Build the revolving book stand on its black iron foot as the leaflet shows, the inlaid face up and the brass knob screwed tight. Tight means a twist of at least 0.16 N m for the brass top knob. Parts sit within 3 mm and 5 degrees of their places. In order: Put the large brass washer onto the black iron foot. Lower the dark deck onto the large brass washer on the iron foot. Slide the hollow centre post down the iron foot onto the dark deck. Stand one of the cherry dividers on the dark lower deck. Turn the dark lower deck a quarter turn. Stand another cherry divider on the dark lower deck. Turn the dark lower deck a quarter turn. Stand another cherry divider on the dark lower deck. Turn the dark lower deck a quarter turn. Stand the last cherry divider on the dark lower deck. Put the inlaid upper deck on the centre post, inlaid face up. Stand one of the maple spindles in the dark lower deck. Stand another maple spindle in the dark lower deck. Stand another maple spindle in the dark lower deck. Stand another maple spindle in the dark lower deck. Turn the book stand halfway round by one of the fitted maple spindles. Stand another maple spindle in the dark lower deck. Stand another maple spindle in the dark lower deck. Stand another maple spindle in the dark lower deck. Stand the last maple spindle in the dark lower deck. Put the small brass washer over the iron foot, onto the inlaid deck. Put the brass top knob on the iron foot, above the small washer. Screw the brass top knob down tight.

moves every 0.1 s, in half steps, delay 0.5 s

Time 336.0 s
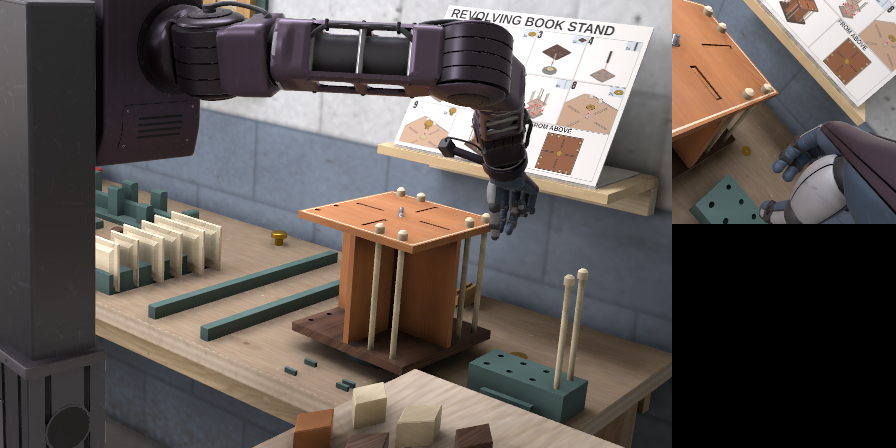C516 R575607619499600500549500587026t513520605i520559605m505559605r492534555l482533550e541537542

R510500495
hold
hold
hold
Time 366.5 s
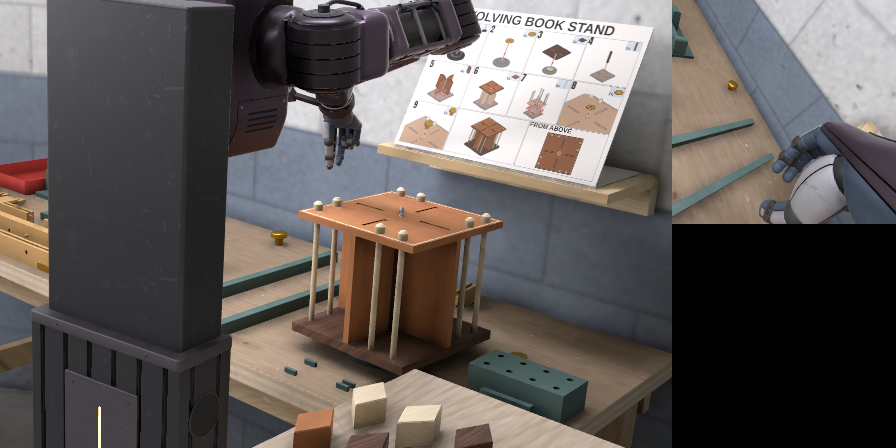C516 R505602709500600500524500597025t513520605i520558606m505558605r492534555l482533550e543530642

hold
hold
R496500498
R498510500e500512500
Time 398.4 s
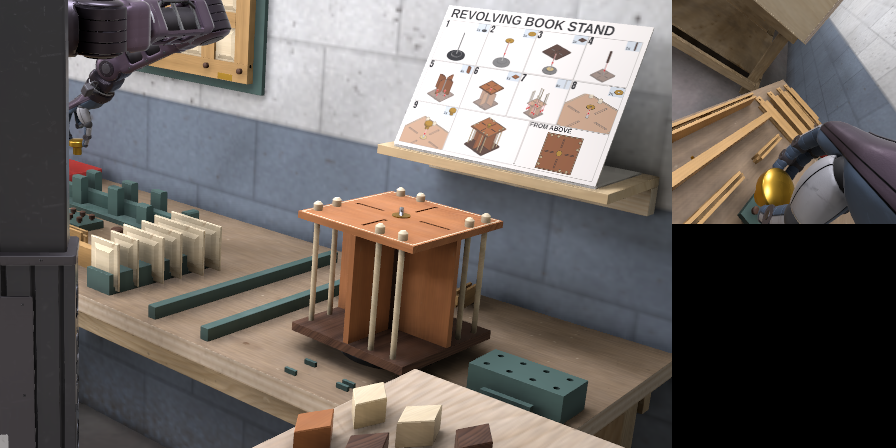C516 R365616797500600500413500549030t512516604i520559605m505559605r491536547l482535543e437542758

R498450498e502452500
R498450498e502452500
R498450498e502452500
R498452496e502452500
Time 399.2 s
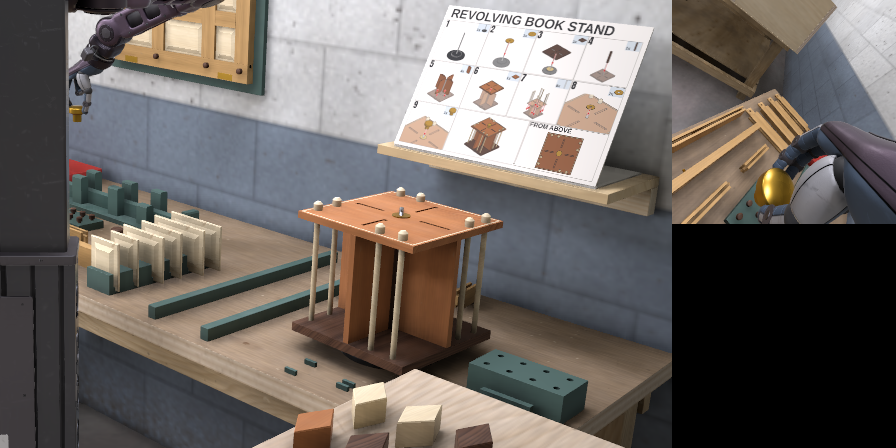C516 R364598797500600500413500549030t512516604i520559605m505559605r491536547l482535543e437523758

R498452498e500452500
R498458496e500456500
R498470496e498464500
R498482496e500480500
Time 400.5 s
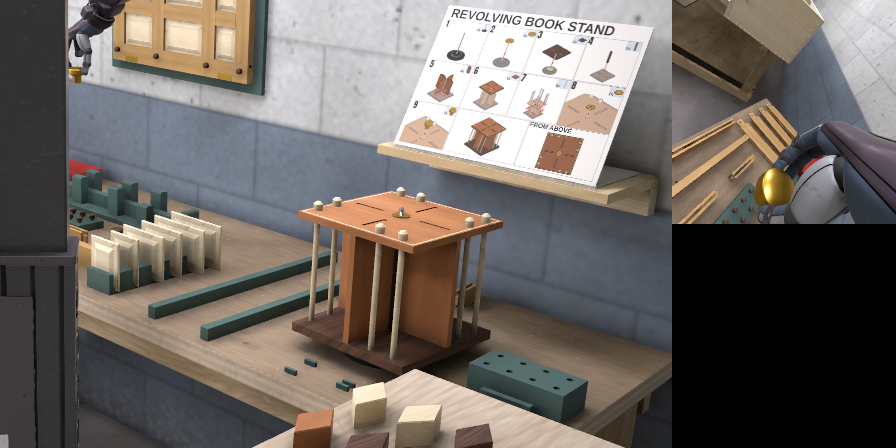C516 R364579797500600500413500549030t512516604i520559605m505559605r491536547l482535543e437505758

B488473452
B485469444
B483465436
B482462430
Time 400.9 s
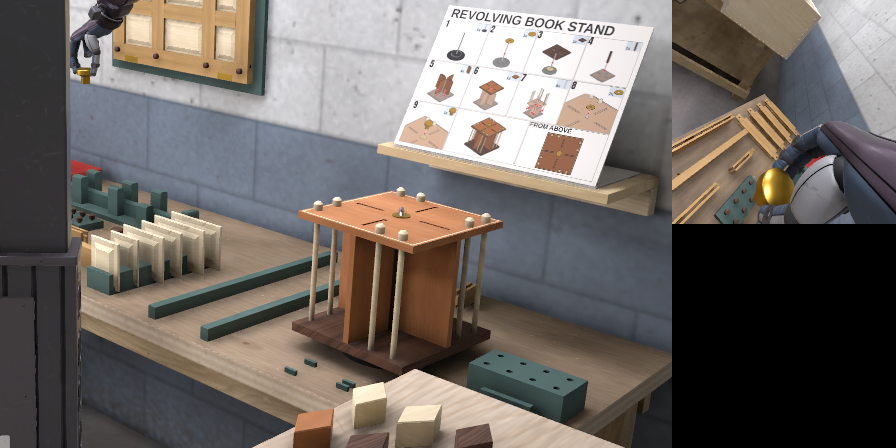C516 R374579796500600500415500553030t512516604i520559605m505559605r491536547l482535543e448504752

B481459426
B479458424
R496498498 B478456420
B478455418
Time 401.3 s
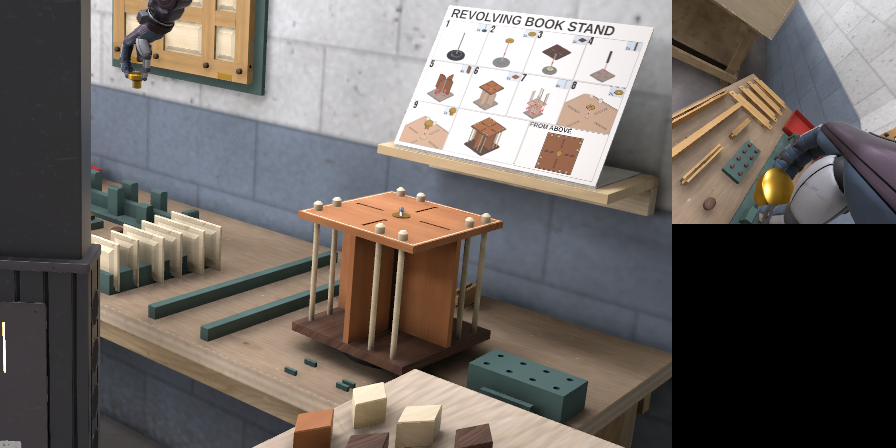C516 R408579789500600500424500565030t512516605i520559605m505559605r491536547l482535543e475504733

B478455419
B478456419
B478457420
B479459424
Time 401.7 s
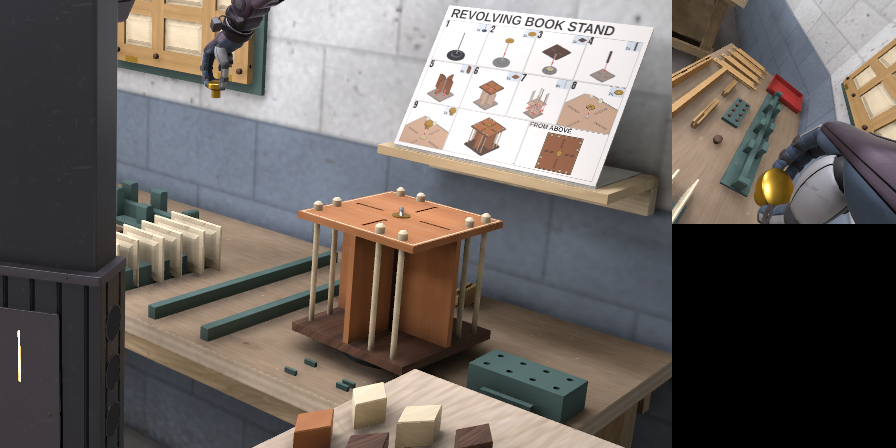C516 R454579771500600500441500580030t512516605i520559605m505559605r491536547l482535543e507504700

B480460428
B482463433
B484466439
B486470445
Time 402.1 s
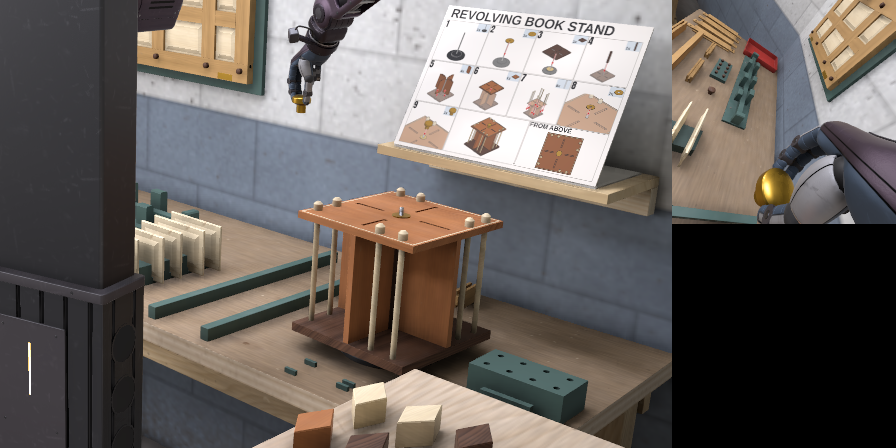C516 R498579739500600500462500592030t512516605i520559605m505559605r491536547l482535543e532505658

B488474453
B491479462
B493483471
B495489480
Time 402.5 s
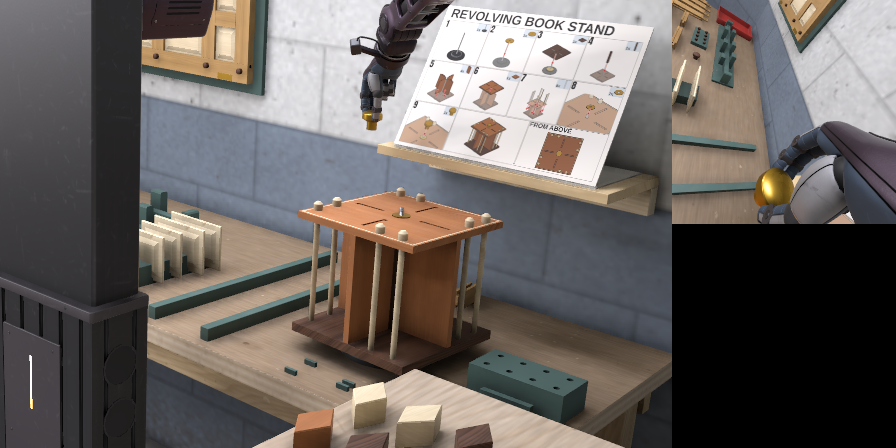C516 R528579703500600500482500598030t512516605i520559605m505559605r491536547l482535543e544505619

B497494489
hold
hold
hold
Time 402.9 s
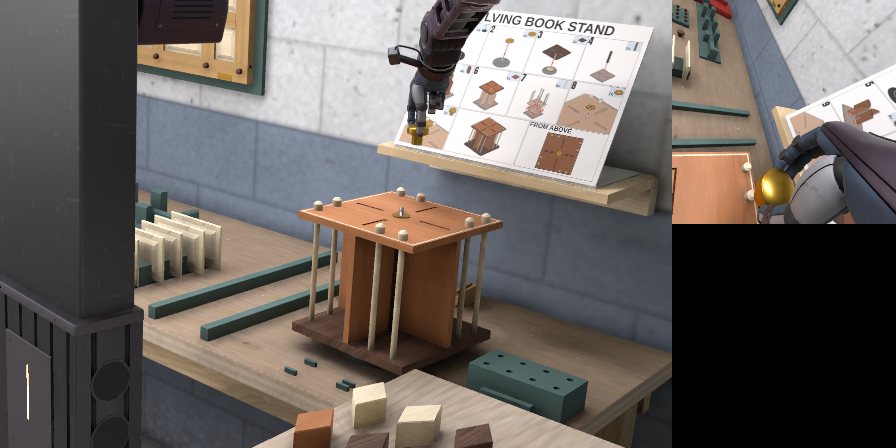C516 R543579678500600500496500600030t512516605i520559605m505559605r491536547l482535543e548505595

hold
hold
hold
hold
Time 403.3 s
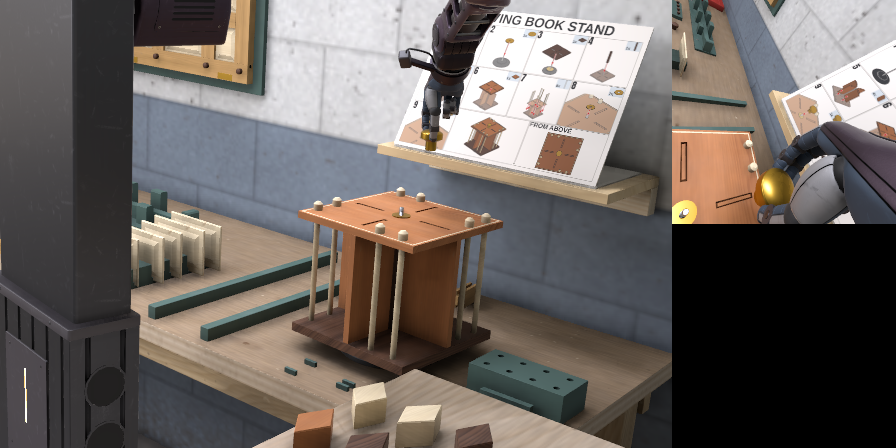C516 R546579673500600500498500600030t512516605i520559605m505559605r491536547l482535543e548505591

hold
R492506501500488502500
R490514499500476504500
R488522497500466506500
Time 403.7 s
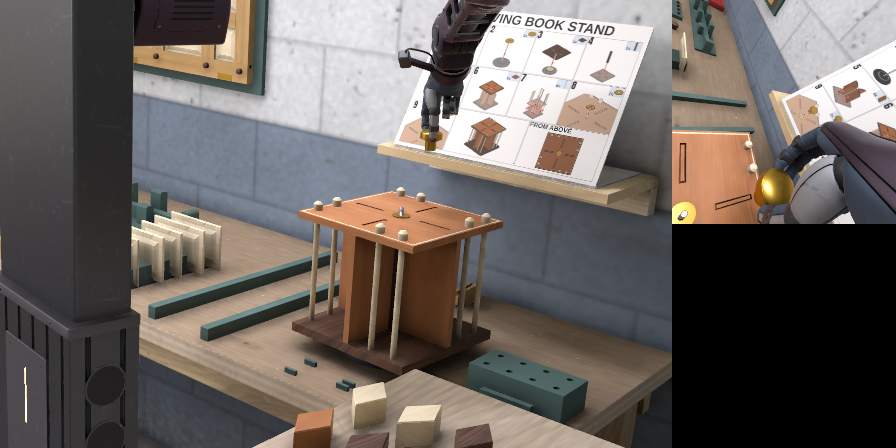C516 R546579673500600500498500600030t512516605i520559605m505559605r491536547l482535543e548505591

R486522497502462506500
R482522495502460504500
R481520493504460504500
R479520491504460502500
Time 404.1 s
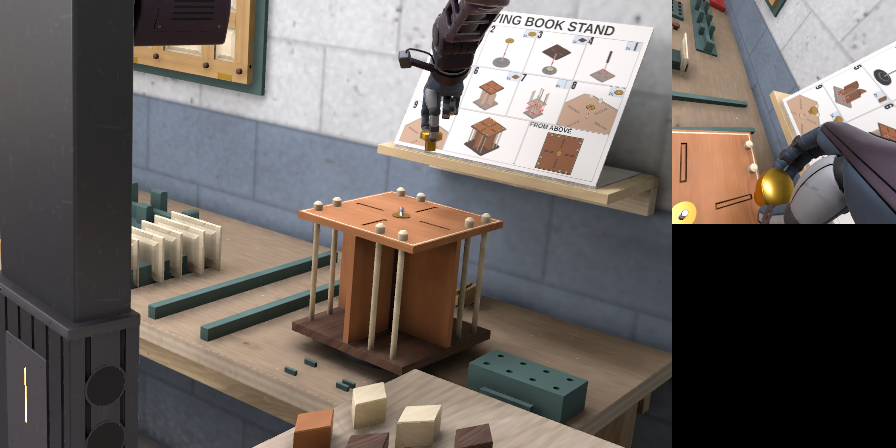C516 R545580673499600500494500600030t513516605i520559605m505559605r491536547l482535543e548506591

R479520491504460502500
R481520491504460500500
R481520489504460500500
R481518489504460498500e495518512
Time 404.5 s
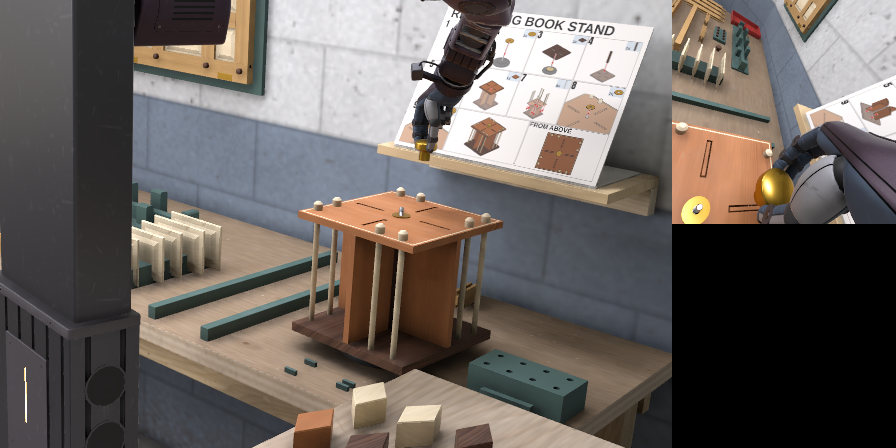C516 R543584672495600500469498595030t513516605i520559605m505559605r491536547l482535543e547515591

R481516489504460498500e495514516
R483518489502460496500
R485518489500460496500
R485516489500460494500
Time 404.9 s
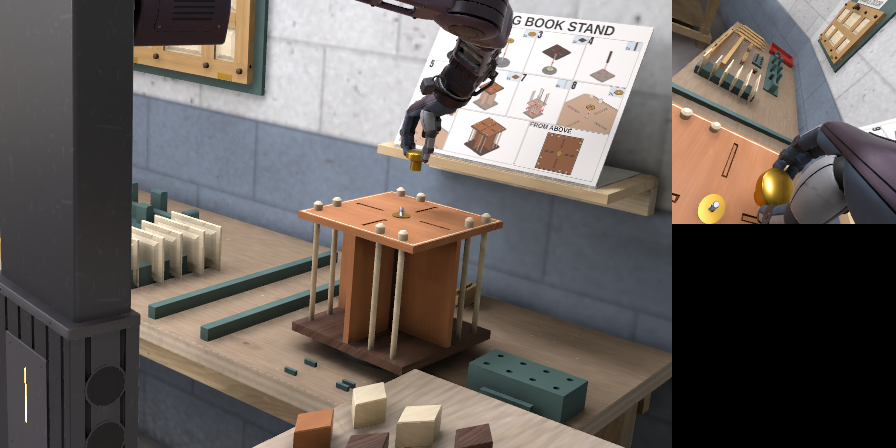C516 R540589671494600502445495583030t513516605i520559605m505559605r491536547l482535543e546522592

R487516491500460494500
R489516493500462494500
R492516495498464494500
R494524498498472496500
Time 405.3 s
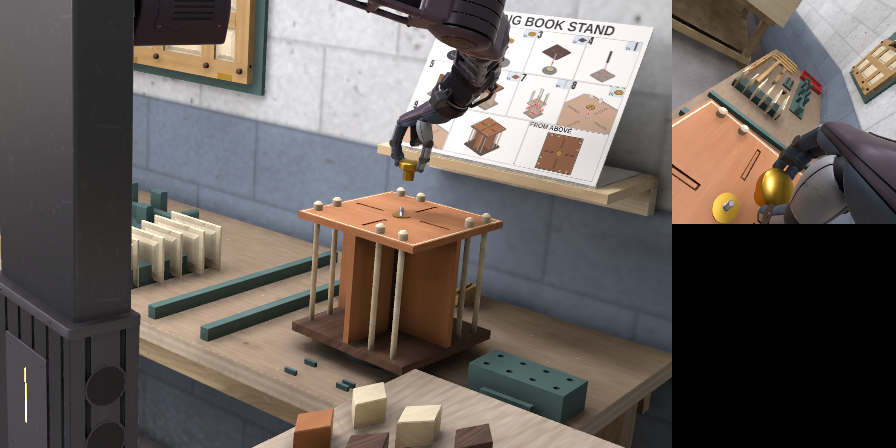C516 R537593668495600502424495565030t513516605i520559605m505559605r491536547l482535543e545525596

R496530498498482496500
R496522500
R498508500
R498500500500500500500
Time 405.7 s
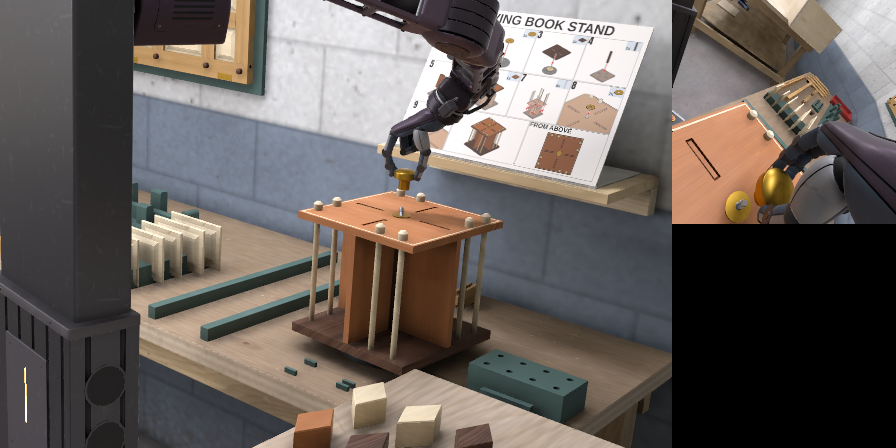C516 R535596667498600501410498543030t513516605i520559605m505559605r491536547l482535543e543527601

hold
hold
R496502500
R496508498
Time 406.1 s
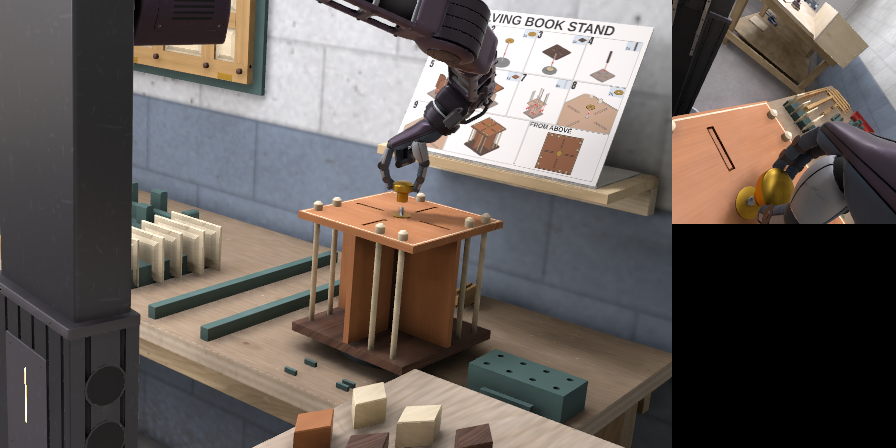C516 R535601666500600500406500533030t513516605i520559605m505559605r491536547l482535543e542529604

R498512498
R498512500e498502506
R498510500
R496508502
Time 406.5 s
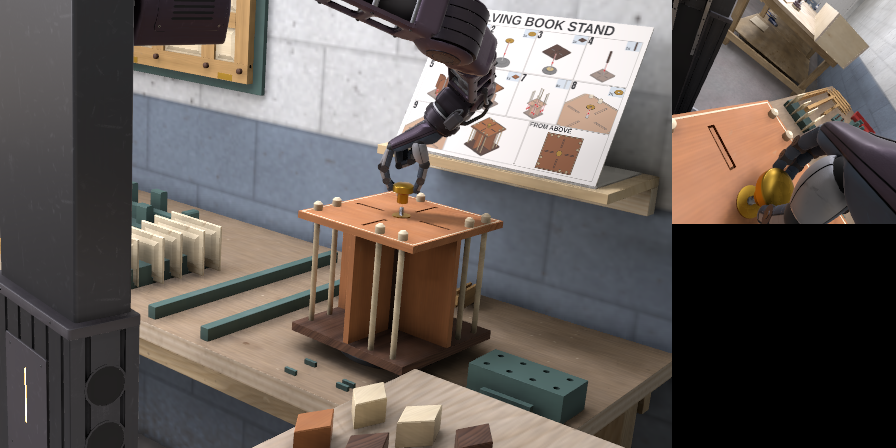C516 R535601666500600500406500533030t513516605i520559605m505559605r491536547l482535543e542530604

R496506500
hold
hold
hold
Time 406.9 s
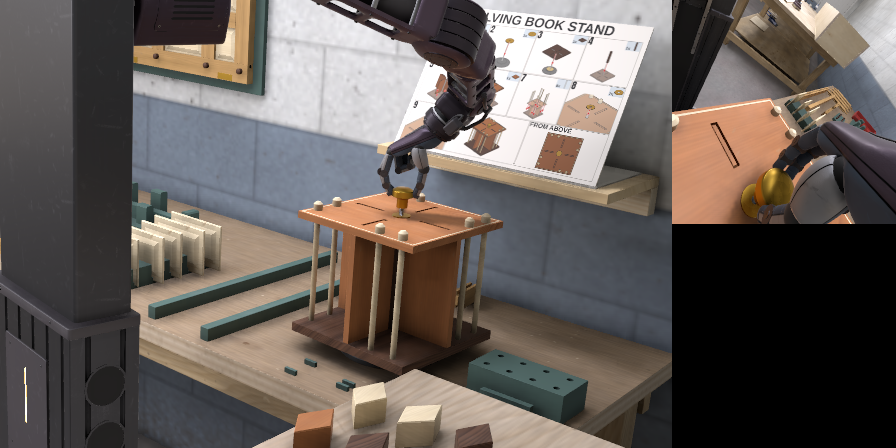C516 R535604666499600500406500533030t513516605i520559605m505559605r491536547l482535543e541531605

hold
hold
R498498498
hold
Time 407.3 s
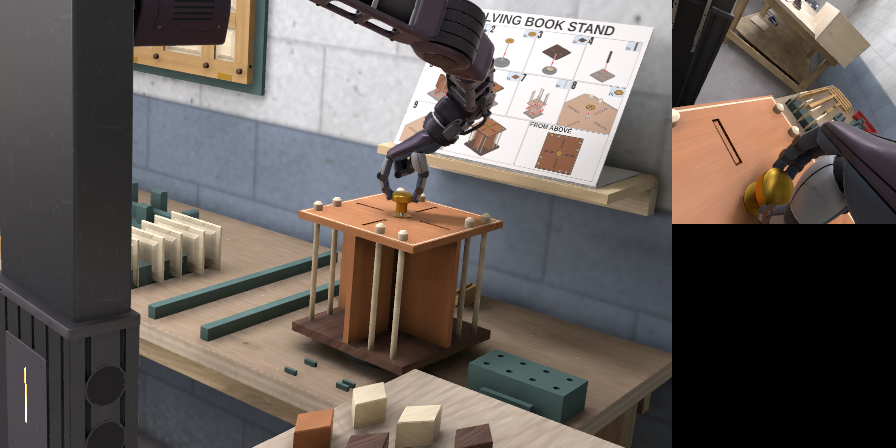C516 R535605666500600500406500533030t513516605i520559605m505559605r491536547l482535543e541531606

hold
R498500498500506500500t501517496i499491498m501492498
R498500498500518500500t500516496m501493498
R498500500500556500500t501515496i499492498
R498500500500592498500t502514497m500493498e519484428
R498498500500600500500m500493498
R498498500502586500500
R500500502502576500500t503513498e515456479
R498500500500566500500
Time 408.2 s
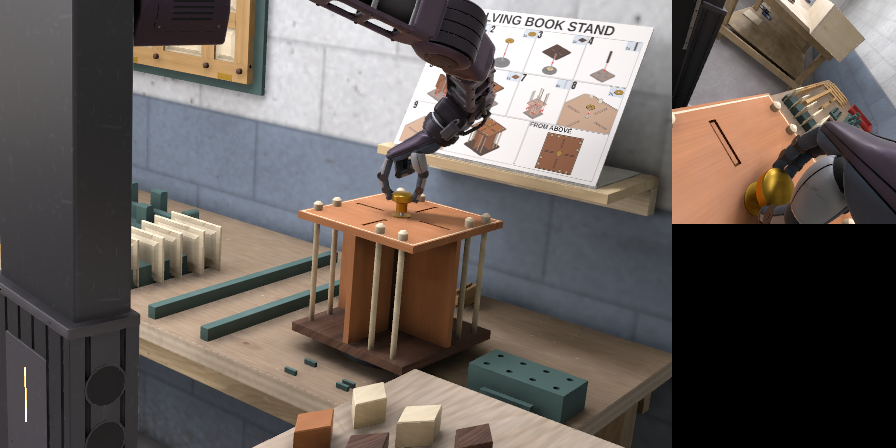C516 R535605666500600500412500547030t511516604i520559605m506560605r491536547l482535543e542531602

R498498500500554500500i498492499e511452513
R496500500500544502500m499493498
R496500500500540502500
R496500498500540500500
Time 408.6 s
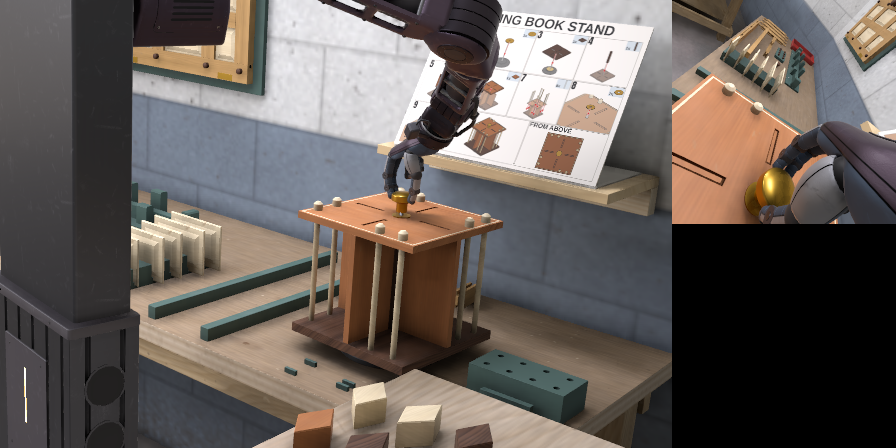C516 R535605666500600500454500589031t512516604i520559605m506560605r491536547l482535543e545525592

R498500500500542498500
R498500500500552498500
R498500500500578500500
R500500500500606500500
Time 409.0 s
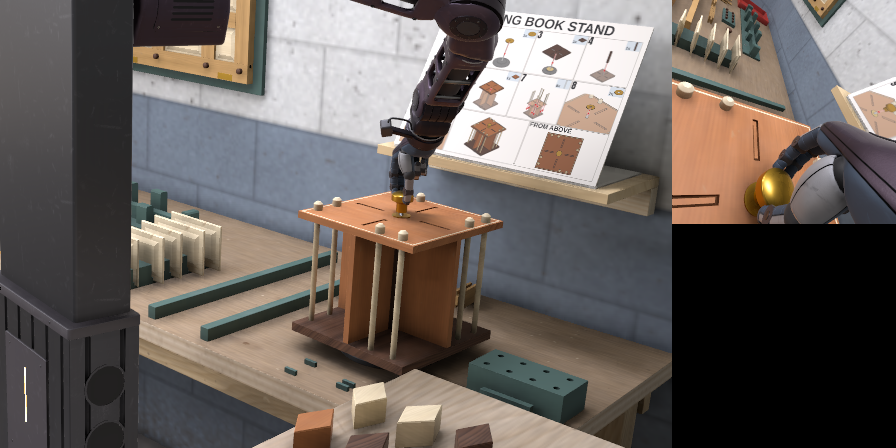C516 R535605667499600500484500599031t512516605i519559606m506560605r491536547l482535543e546521591

R500500500500624498500e459582515
R500500498500616498500t502509499i500495499m500496499e469558538
R498500498500576498500t500502500i500499500m500499500
R498502498500522498500t499499500i500502500m500502500
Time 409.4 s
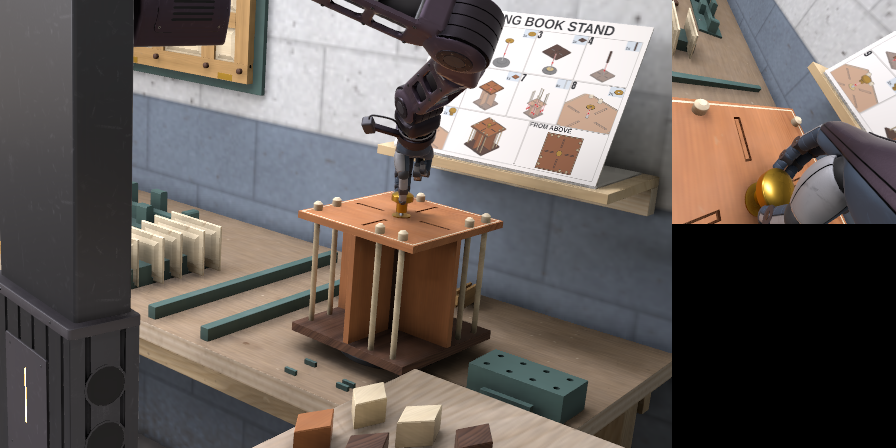C516 R535605667500600500520501598031t512516605i519559606m505560605r491536547l482535543e542533584

R498502496498456500500t499497500i499504500m500504500
R498500496498408500500t500496500i499505500m500505500e530446464
R496500498498382500500
R496498500500388500500t500498500
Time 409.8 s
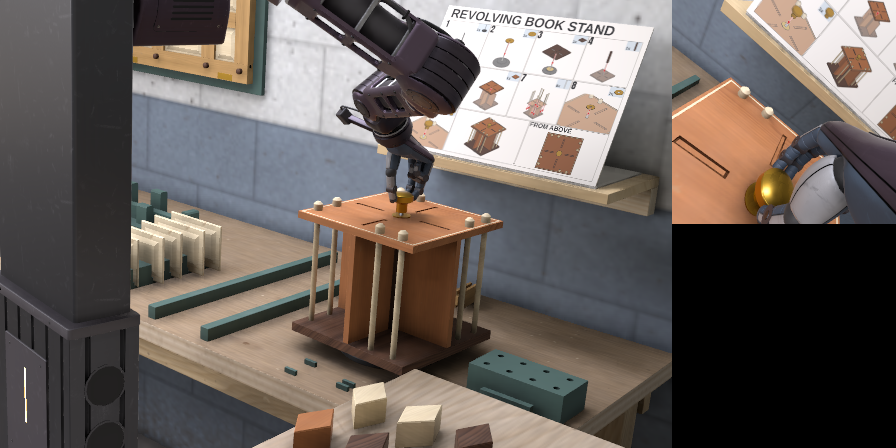C516 R536605667500600500579500561032t512515605i520560606m505560605r491536547l482535543e536545588

R498498502502418502500
R498496504502448502500e519450519
R498498502500466500500t500501500i501501500r500499502l500499502
R496498500500470500500r500498503
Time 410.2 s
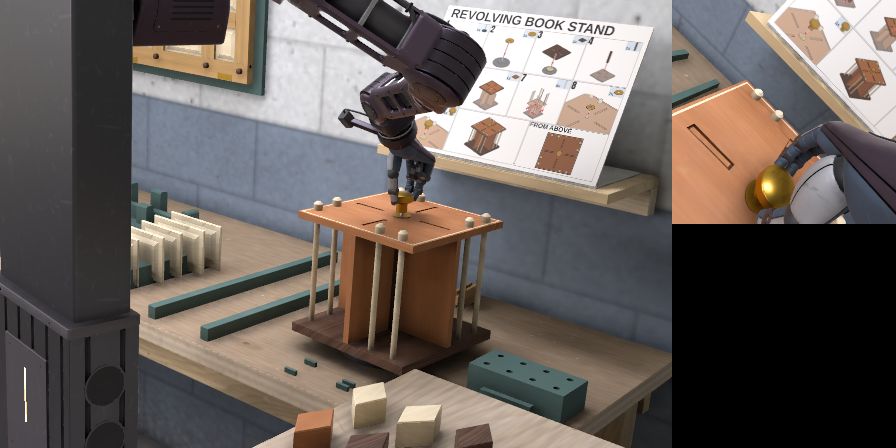C516 R535606666500600499543501590041t512512605i519565606m505565606r491536547l482535543e540537584

R496498500500470502500t501501500i501500500r500498506l501498505
R496498500500468502500t501501500l500500503
R496498500500468500500r500500503l500500502
R500500502500470498500r500500502l500500501e505458540
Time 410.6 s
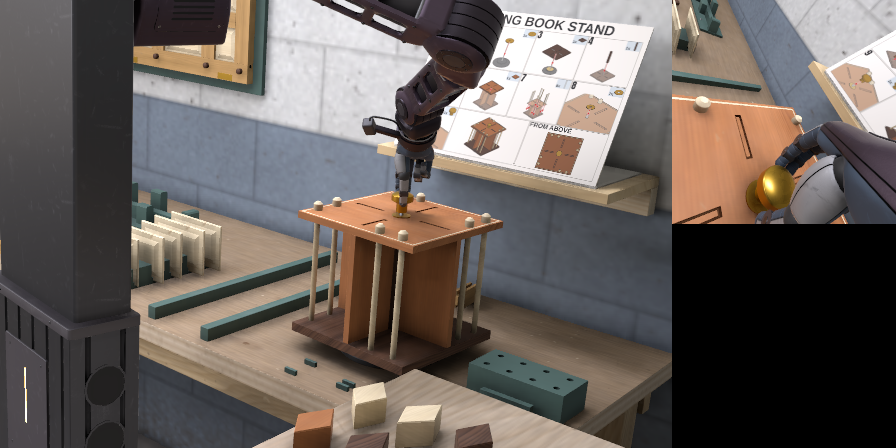C516 R535605666500600500501500600042t512511605i519566606m505566606r491536547l482535543e544527586

R502500502500468498500r500500502l500500501
R498498500500462500500l500500501
R496498496500458500500l500500501
R496498498500458500500r500500501l501500501
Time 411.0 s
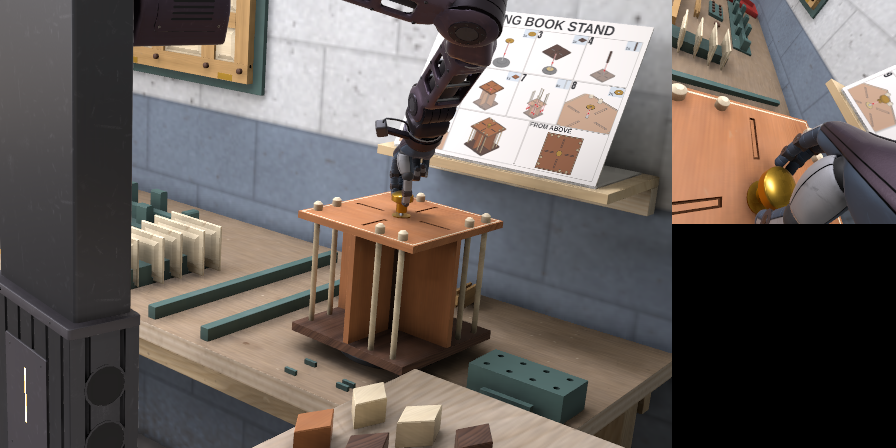C516 R535605666499600500480500598041t513512605i520566606m505566606r491534553l482534547e547518594

R496500502500458500500e493522511
R496500502500446500500t500505500i500493500m500494500l501499502
R496498502500418500500
R496498500500412500500t500505500i500493500m500494500l500500501
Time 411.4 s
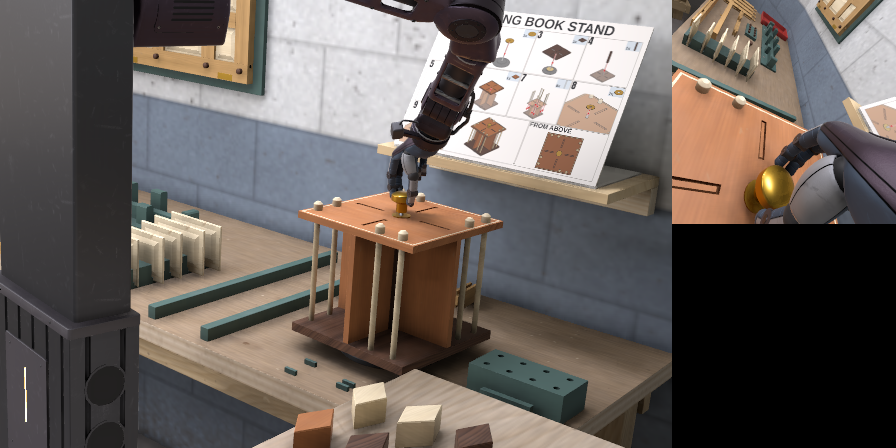C516 R536605666500600500457500591041t513513605i520566606m505566606r491534555l481533548e546523593

R496498500500440500500i500498499m500500499
R498500498t500505499i500495499m500498499r500500499
R498500498500502500500t500510498i499493498m500496498r500500498l500500498
R498500498500528500500t500514497i499491498m500494498r500500497
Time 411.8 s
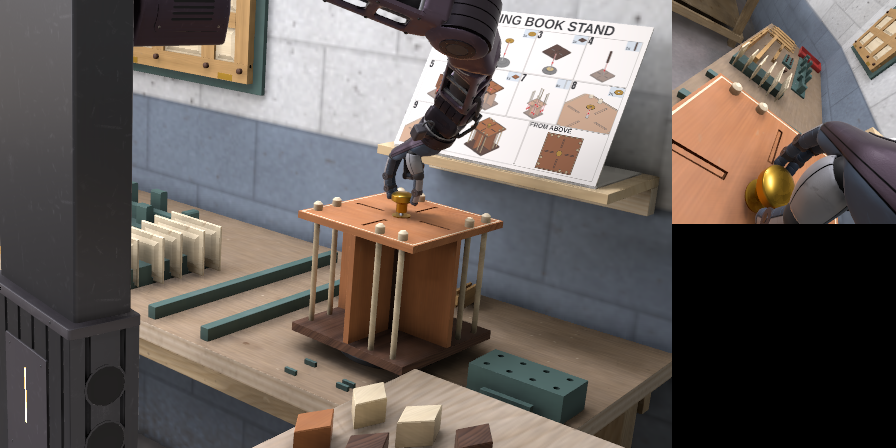C516 R536605666500600500427500568034t513516605i520562606m505562606r492534556l482533550e544528597

R498500498498568498500t500513497l501500498e515478453
R498498498500588498500m500494498r500500498l501500498
R498498498500578500500t502512498r500500498
R498498500502558500500t503512498m499493499r500500498l500500498
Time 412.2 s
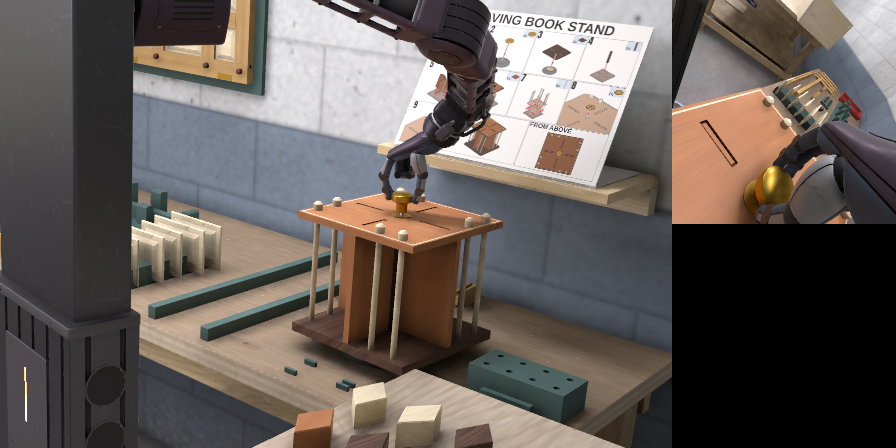C516 R535605666500600500412500547032t513516605i520561606m505561605r492534555l482533550e542530602

R498500500500548500500
R498500502500546500500t504512498r500500498l500500498e510446521
R496500500500542500500e509436537
R494498498500534502500e505472510
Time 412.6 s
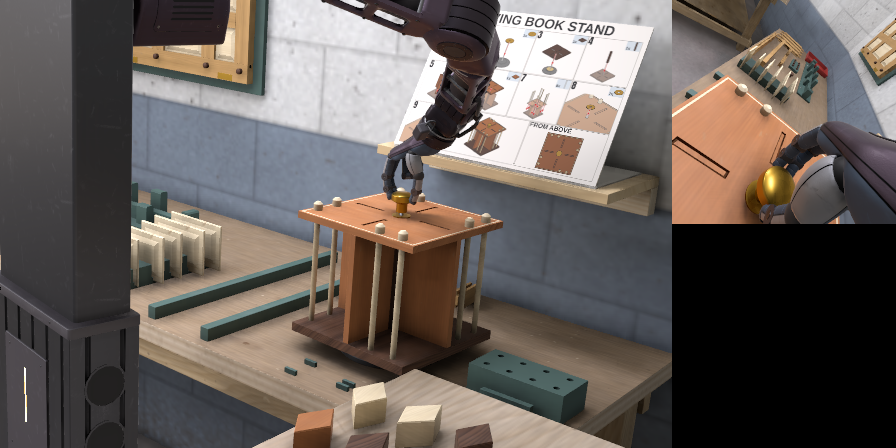C516 R535605666500600500443501582031t511518604i520561606m506562605r492534552l483533547e545526594

R494500498500530502500r500501498l500501498
R498500498500530500500
R498498498500528498500
R498498498500528498500
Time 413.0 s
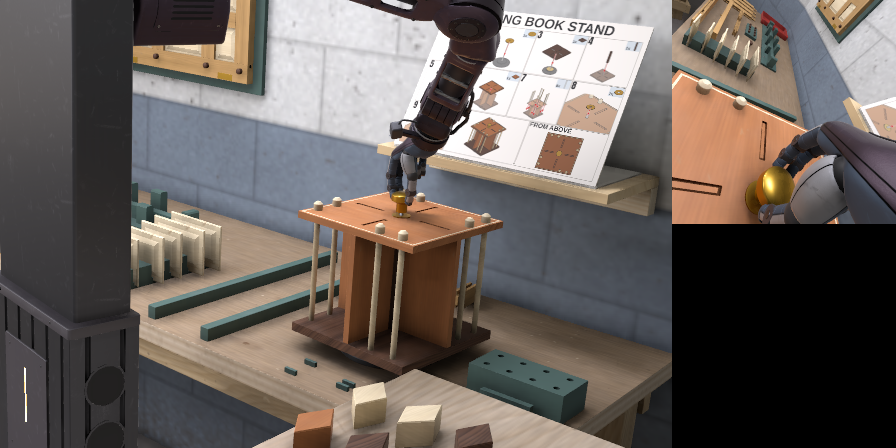C516 R535606666501600500471501596031t513517605i520561606m505561605r492534550l482533545e547516597

R498500500500528500500r500501499l500501499
R498500500500528500500
R498500498500526500500
R498500498500534500500
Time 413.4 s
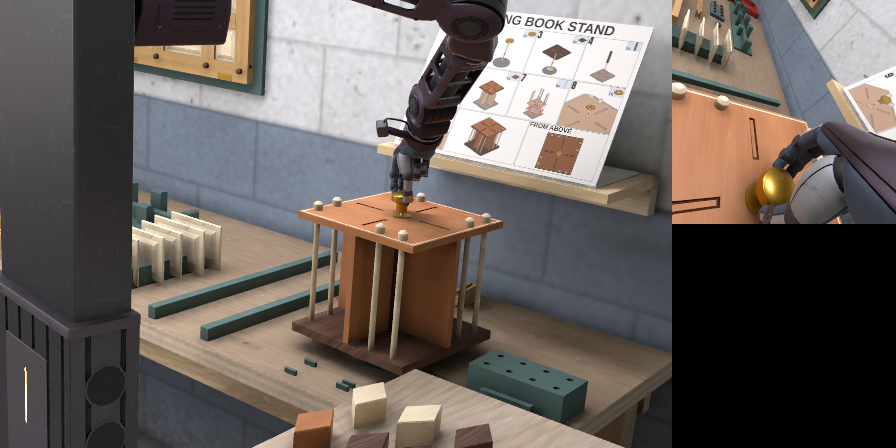C516 R535605666500600500489500599031t512517605i520560606m505561605r492535548l482534543e546522591

R498500498498564500500
R498500498500594500500
R498500498500614498500e465574514
R498500498500610498500t502509498i499494499m500496499
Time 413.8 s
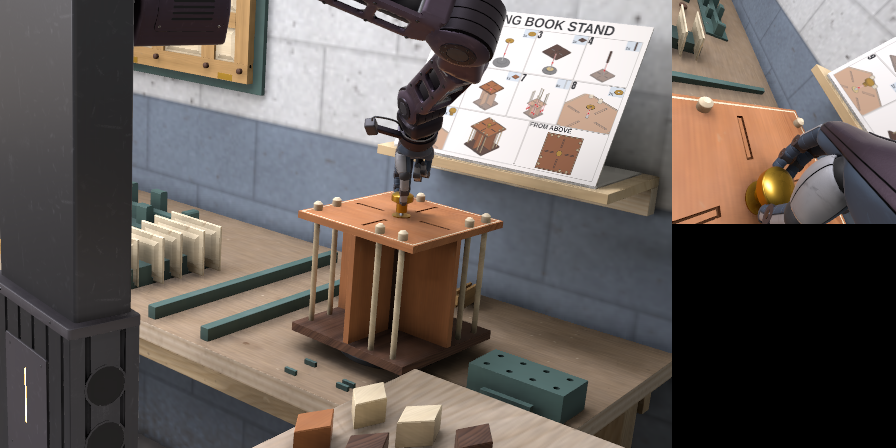C516 R535605666500600500507500600031t512517605i520560606m505561605r492535547l482535542e544529586

R498498500500576498500t500503500i500498500m500499500
R498500500500528500500t499499500i500501500m500501500
R498500500500462500500t500497500i500503500m500504500
R498500498498412500500t501496500i500505500m500505500e528450464
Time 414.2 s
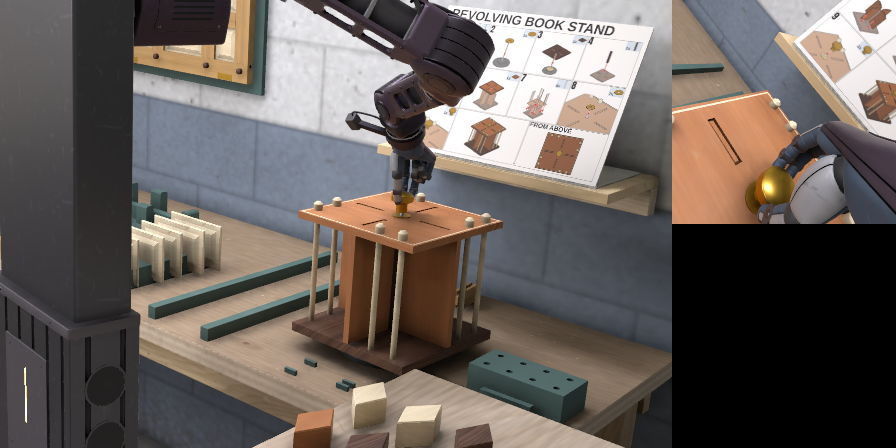C516 R535605666499600500557501582031t513517605i520561606m505561605r492535547l482535542e539540585

R498500498498384500500
R498498498500386500500t500498500r500500501l500499502e538420493
R498496502502416500500r500499503
R500496502502446500500t500501500l501498505
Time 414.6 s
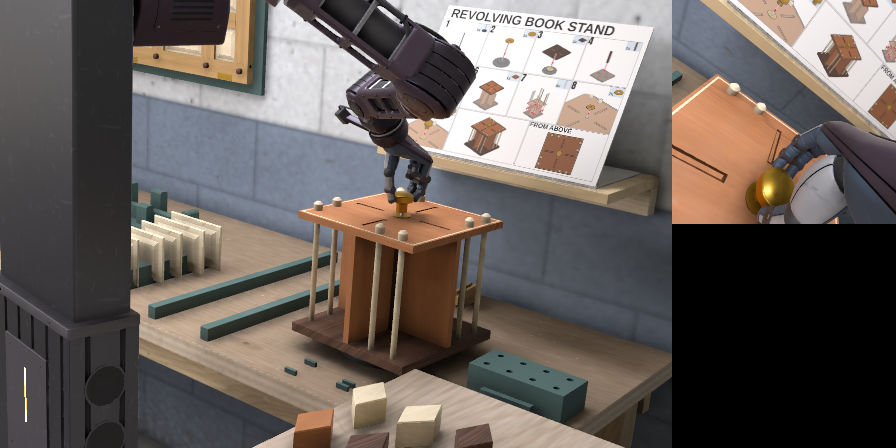C516 R535606666499600500574500567035t512515605i520562606m505562606r492535547l482535542e537544587

R498498502500462502500i499500500r500499505l500500503
R498498500500464502500m500499500l500500502
R496498500500466500500r500500504l500500501
R496498500500466500500r500500502l500500501
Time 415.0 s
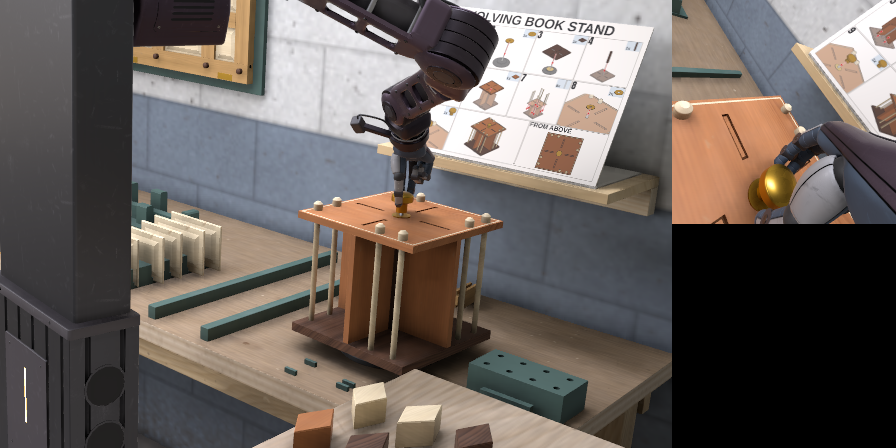C516 R535606666500600499514501599041t513512605i521566606m505566606r492535548l482534544e543531585

R498500500500466500500r500500502l500500501e507450544
R502498502500466498500l500500501
R500498502500462498500l501499502
R496498500500458500500
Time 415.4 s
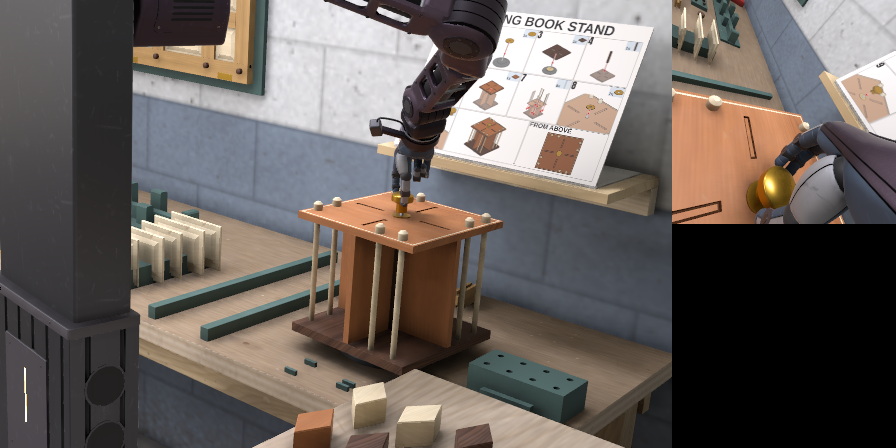C516 R535606666500600500488500599040t513513605i520566606m505566606r492534553l482534547e546523590

R496498498500458502500
R496498498500458500500l500500501
R496500500500450500500t500506500i500494500m501494500
R496500502500422500500e487524543
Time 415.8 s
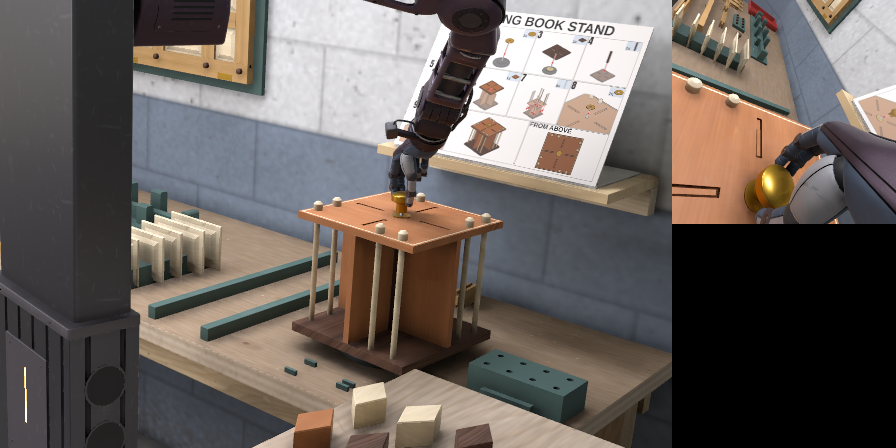C516 R536606666501600500466501594040t513513605i520566606m505565606r492534555l482533549e546519594

R496500502500410500500i500494500m500494500
R496498500500432500500t500501499i500498499m500498499
Rt500507499i500496499m500497499l500500499
R498500498500498500500t500512497i500495498m500496498r500500497l500500498
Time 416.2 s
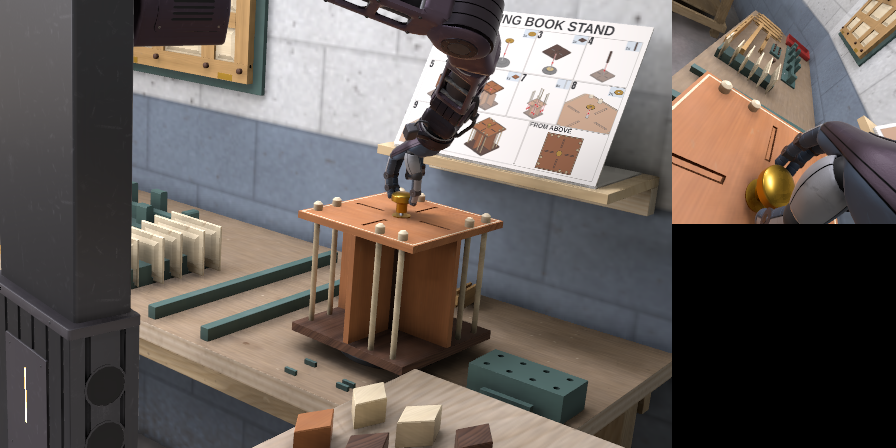C516 R536605666500600500440500580038t513514605i520565606m505564606r492534555l482533550e544527594

R498500498500522500500t500514497i500493499m500494498l501500498
R498500498500560498500l501500498
R498498498500586498500r500500498l501500498e518472443
R498498498500578500500t502512498r500500498
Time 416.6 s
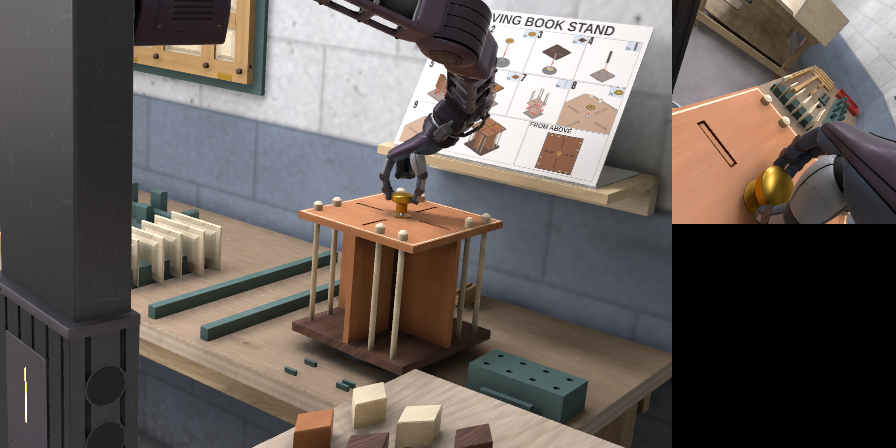C516 R535605666500600500412500547033t513516605i520562605m505561606r492534555l482533550e542530602

R498498500500560500500t503512498r500500498l500500498
R498500500500546500500
R498500500500542500500t503511498i498494499r500500498l500500498
R498500500500542500500t503508499i498495499m500495499r500500498
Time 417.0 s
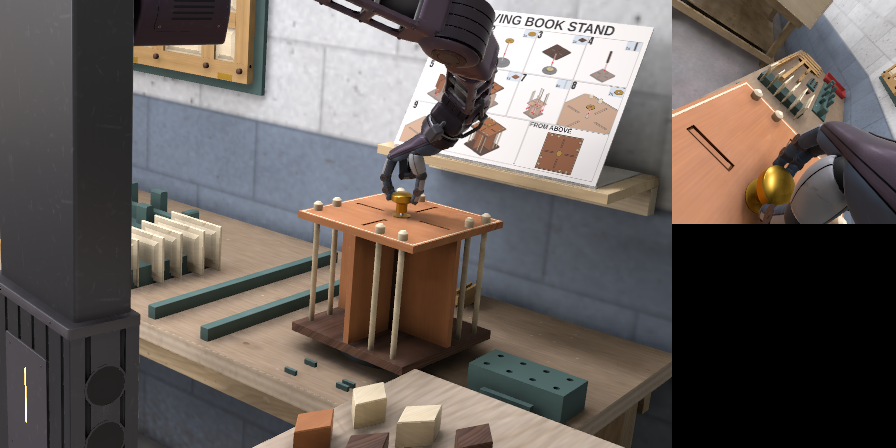C516 R535606666501600500431501573031t511518604i521561605m505562605r492534552l483533547e544528595

R496500498500538500500t503509499l500501498e507454520
R494498500500534502500r499501498
R494500500500532502500t501508498
R496500500500532500500t502510498l500501499
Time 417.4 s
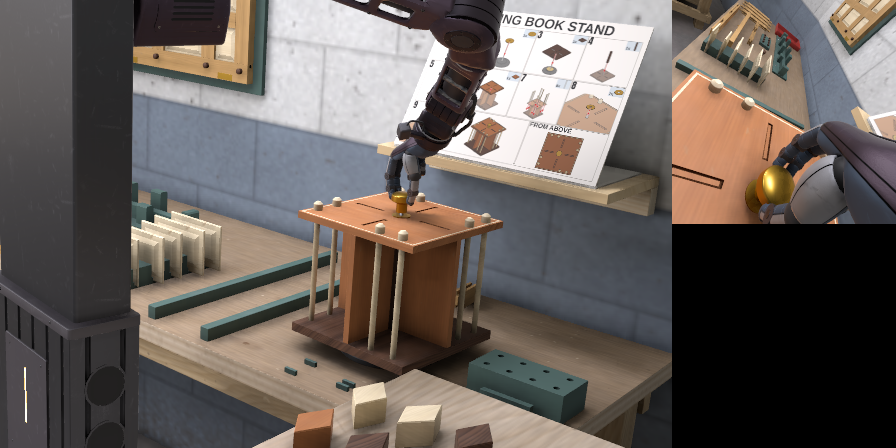C516 R536606666500600499461501592031t512518604i521562606m505562605r492534550l482533545e546522593

R498498498500532498500t503512497i500495499m500495498r500501499
R498498500500530498500t504513497i500494499m500494498
R498500500500530500500i499493499r500501499l500501500
R498500500500532500500
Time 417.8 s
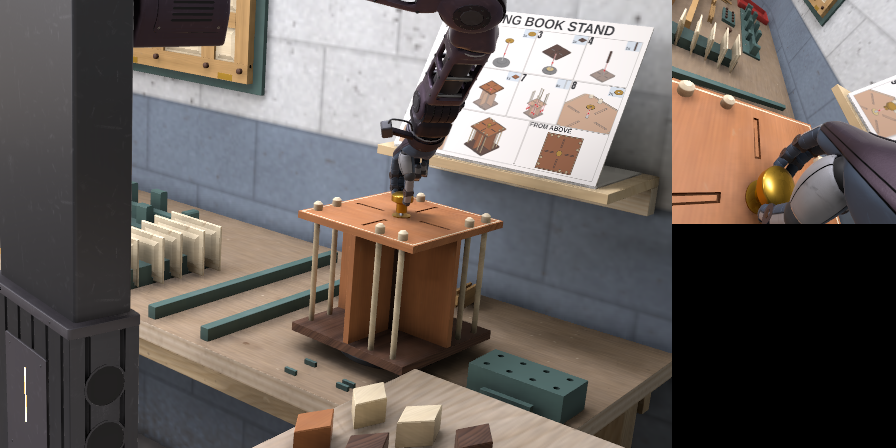C516 R535606666499600500483500599032t512517605i520561605m505561605r492534548l482534544e547519593

R496500500500554500500t503512498r500501500
R496500500500586498500
R498498500500610498500e464574505
R498498500500618498500
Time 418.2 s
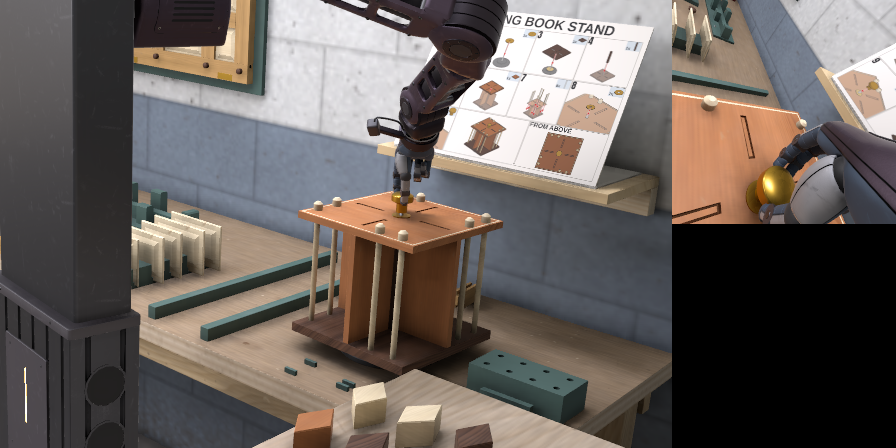C516 R535606666500600500503500600031t512518604i520561605m506562605r492535547l482535543e545527586

R498498500500588500500
R498500500500546500500
R498500500500514498500
Ri499494499
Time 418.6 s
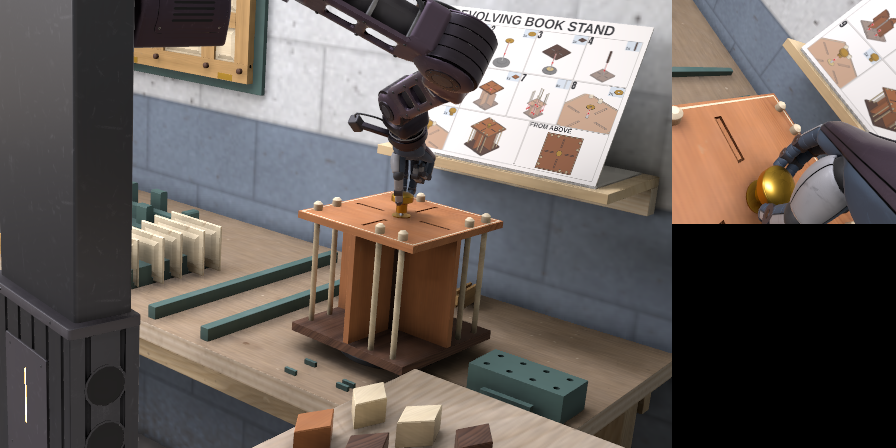C516 R535606666500600499551501586031t513518604i520562605m506562605r492536547l482535543e540539584

Rt502509498i499495499m500496499
Rt501506499i500497499m500497499
R498498500500504500500t500501500i500499500m500499500
R498498500500492500500t500499500i500501500m500502500
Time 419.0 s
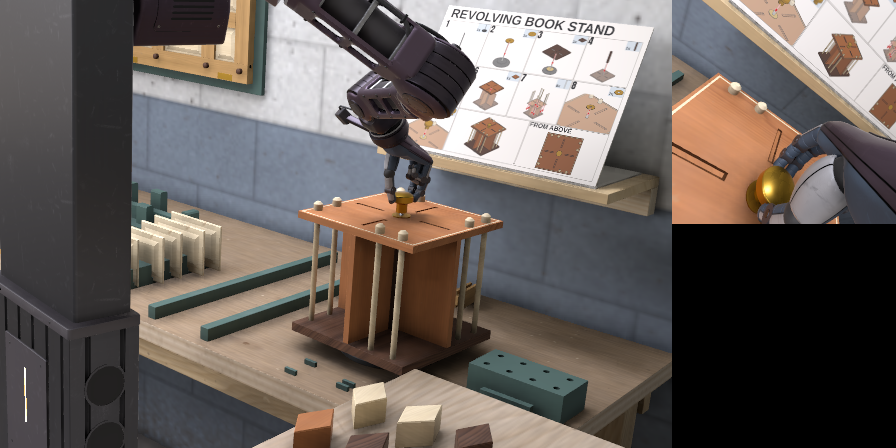C516 R535606666500600500580500560031t513517604i520561605m506561605r492536547l482535543e536546588

R498500500498450500500t500497500i500504500m500504500e519468479
R498500500498408500500t500497500m500504500
R498500500500384500500i500503500m500502500
R496498500502388502500r500498502l500498502e536424494
R500496500502420502500r500498503l500499502
